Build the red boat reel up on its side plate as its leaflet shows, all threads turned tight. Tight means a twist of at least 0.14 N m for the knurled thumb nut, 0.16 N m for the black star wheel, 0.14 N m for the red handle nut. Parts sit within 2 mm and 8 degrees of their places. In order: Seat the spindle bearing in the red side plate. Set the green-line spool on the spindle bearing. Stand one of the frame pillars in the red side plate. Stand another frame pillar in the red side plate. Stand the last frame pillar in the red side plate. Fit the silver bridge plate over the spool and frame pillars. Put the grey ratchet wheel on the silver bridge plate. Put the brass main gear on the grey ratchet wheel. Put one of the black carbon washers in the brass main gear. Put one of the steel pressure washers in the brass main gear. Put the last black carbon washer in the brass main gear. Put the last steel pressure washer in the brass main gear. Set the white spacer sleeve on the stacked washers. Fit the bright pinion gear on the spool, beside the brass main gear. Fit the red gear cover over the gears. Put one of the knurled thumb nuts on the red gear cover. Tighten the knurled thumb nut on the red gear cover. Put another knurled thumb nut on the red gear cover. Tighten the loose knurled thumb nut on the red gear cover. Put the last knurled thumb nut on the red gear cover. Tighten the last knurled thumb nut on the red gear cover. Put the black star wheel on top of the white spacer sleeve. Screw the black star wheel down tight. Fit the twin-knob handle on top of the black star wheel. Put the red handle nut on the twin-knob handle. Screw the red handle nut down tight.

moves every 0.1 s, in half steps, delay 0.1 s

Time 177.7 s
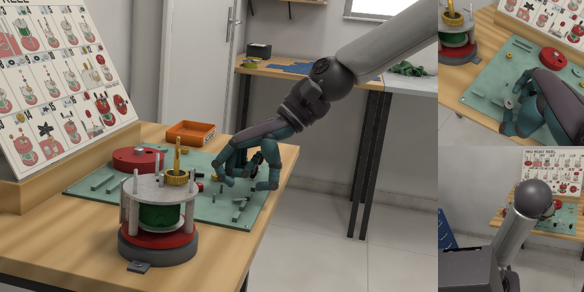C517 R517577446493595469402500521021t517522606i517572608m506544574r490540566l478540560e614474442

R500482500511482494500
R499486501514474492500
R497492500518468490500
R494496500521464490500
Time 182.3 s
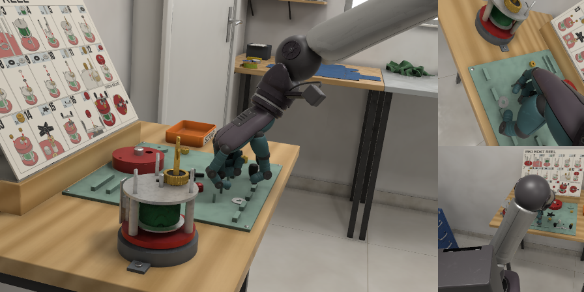C517 R515576449511599503407512466021t517522606i517572608m506544574r490540566l478540560e606475442

R501492501486538503500
R503498500484544504500
R503498500483546506500
R503500500483546506500
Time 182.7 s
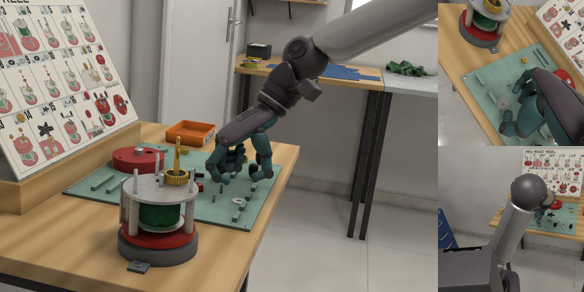C517 R515575449509599494402508484021t517522606i517572608m506544574r490540566l478540560e607473439

R503502500484546507500
R503502500484546507500
R506502500486546508500
R506504500484546510500
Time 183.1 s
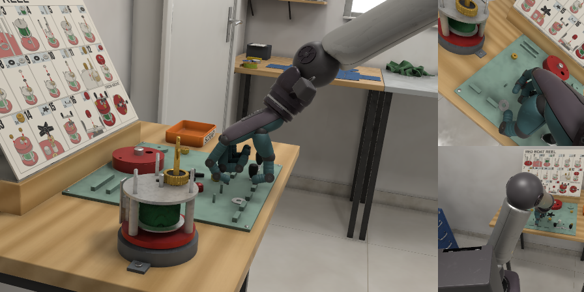C517 R515576448503599483400504508021t517522606i517572608m506544574r490540566l478540560e608472436

R506504500487542510500
R504504499490536510500
R503506497493528507500
R501506499494522506500
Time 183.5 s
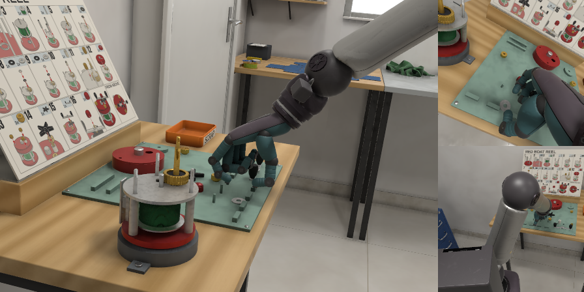C517 R515576448494597477404501529021t517522606i517572608m506544574r490540566l478540560e610470434

hold
hold
R503500500
hold
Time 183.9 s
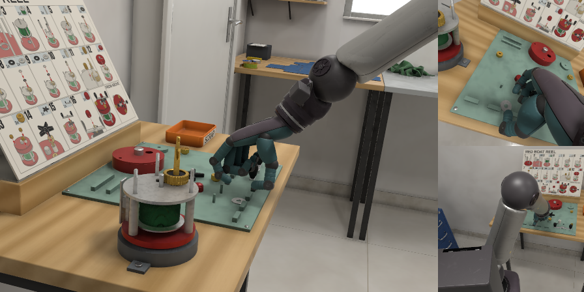C517 R515577448490597476407500536021t517522606i517572608m506544574r490540566l478540560e610470433

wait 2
R501516499
R501532499
R500540497
R501536499
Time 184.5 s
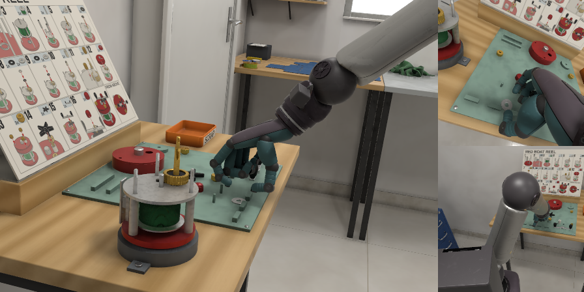C517 R515579448490597476407500537021t517522606i517572608m506544574r490540566l478540560e610471435

R501524499
hold
hold
Rt500505500i500495500
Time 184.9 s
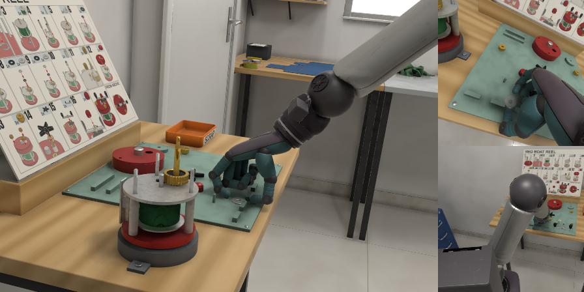C517 R515583448490597476407500536021t517522606i517572608m506544574r490540566l478540560e609473439

R500502500
Ri500495500
Ri500495500
Rt500502500i501495500
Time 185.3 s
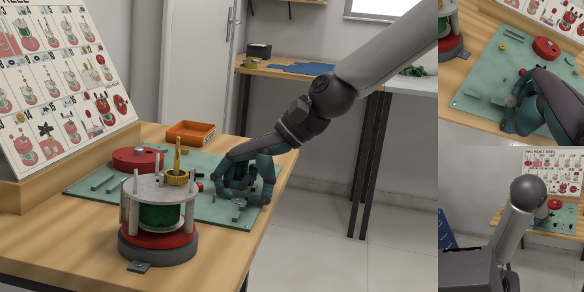C517 R515584448490597476407499537014t517526606i517567608m506543574r490540566l478540560e609473439

Ri501495500
Rt500503500i500499499
Rt501503500
Rt501504500
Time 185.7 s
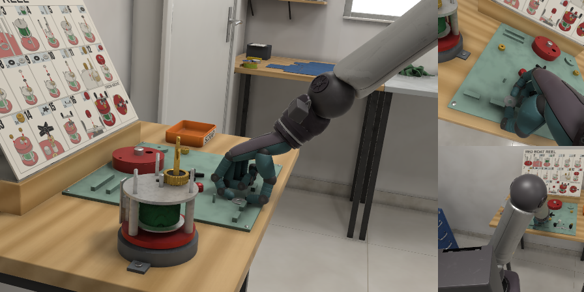C517 R515584448490597476407499537010t517528606i518564608m506543573r490540566l478540560e609473439

Rt500501500
Rt500501499i501497499l501500499
Rt500502499i501495498m500500497r500500497l501500497
hold
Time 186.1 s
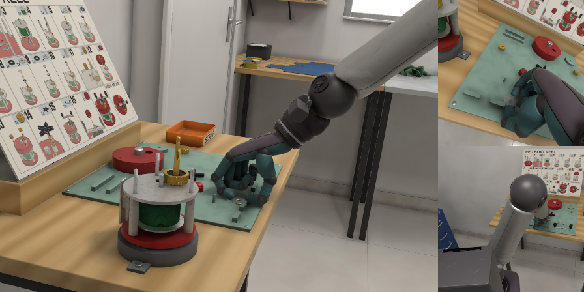C517 R515584448490597476407499537009t518530606i518565608m506543574r490540566l478540559e609473439

Rt500503499m500500497r500500497
Rm500500497r500500497l500500498
Ri501495498m500500497l500500498
Rm500500497r500500497l500500498
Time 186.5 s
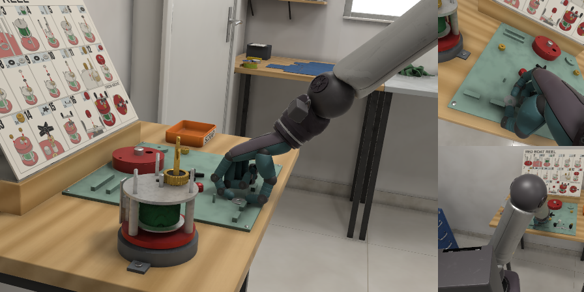C517 R515584448490597476407500537010t517530606i518564608m506543569r490540562l479540556e608473439

Rm500500497r500500497l500501498
hold
hold
R501494499m500501498r499501499l500501498
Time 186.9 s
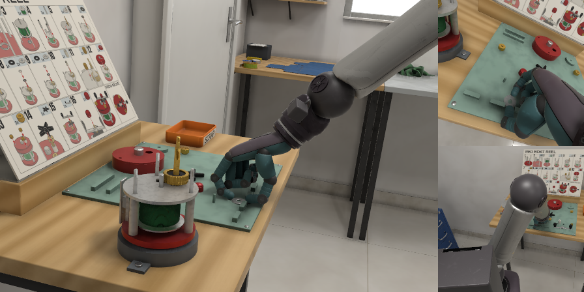C517 R515584448490597476407500537010t517530606i518564608m506543566r491540559l479541553e608473439

R500484497
R500468497
R499452493500504500500r500502499
R492434483501514499500
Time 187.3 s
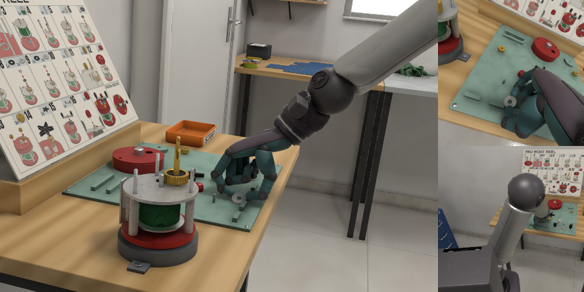C517 R515581448490597476407500537010t517529606i518564608m506544564r490541558l478541552e609472437

R482420470501524499500t501503499i500497499
R475416457501534499500i500498500
R471420450500540500500t500502501i500498502m500499510r500498509l501498508e502470377
R478442460499532501500t500503501i500497502
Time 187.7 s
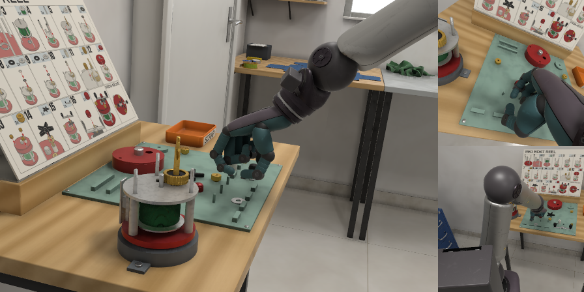C517 R512570443489597478412501548003t518533605i519559606m506544564r490543557l478541552e608466422

R487464479500520503500t499503501i500497501
R496484493t500503500i501495500
Rt500503500i501495500
Rt500503500i500495500
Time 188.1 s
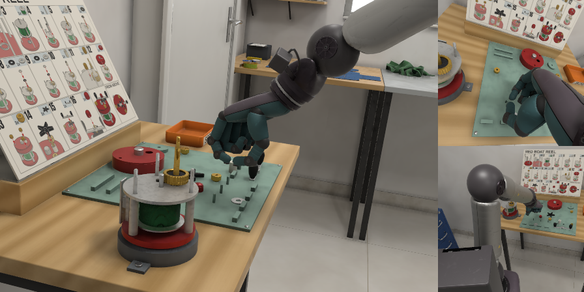C517 R510565440485597479418500557000t518537606i519555608m506543574r490541566l479539560e609464412

Ri500497500
Rt500503500
R501498501500502500500t500493500i499511500
R503494503501508499500t499484500i498520500
R507492504504516499500
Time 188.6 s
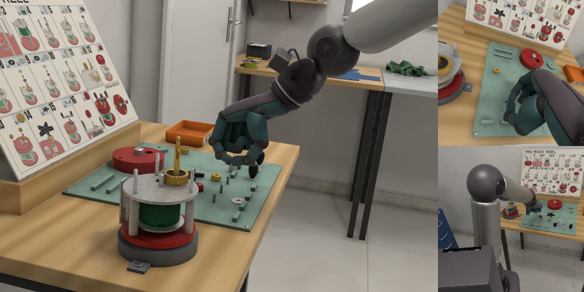C517 R510564440485597479418500558000t518538606i519554608m506543574r490541566l479539560e609464411

R508496506508526497500t499489501i498511499
R511504509511536497500t500496500
R511510511513542496500
R511514514513548496500
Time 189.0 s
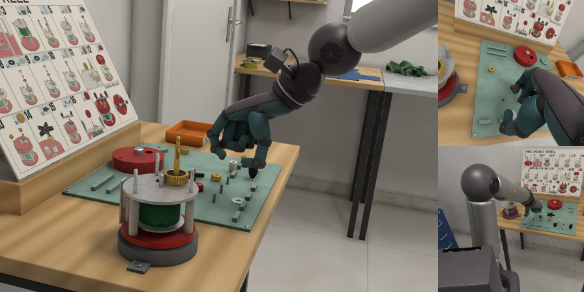C517 R511564441485597484425499567020t517523607i517572608m506543574r490541566l479539560e609464407

R513516516513550496500
R511518517514550494500
R508518517514550494500
R508518517514552494500
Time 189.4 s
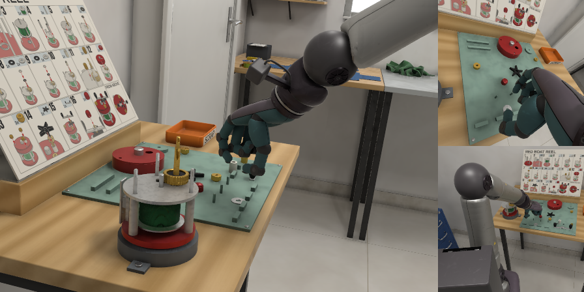C517 R513567443485599494444497583021t517522607i517572607m506543574r490541566l479539560e605464401

R510520516513552493500
R510522516513552490500
R510522516511550489500
R511522514509548489500
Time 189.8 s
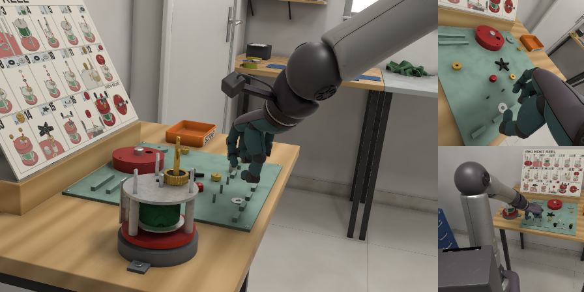C517 R514570446489599504468492595021t517522607i517572607m506543574r490541566l479539560e597466399

R510522513507544490500
R508520511507538490500
R507518510506530492500
R504514507503522494500
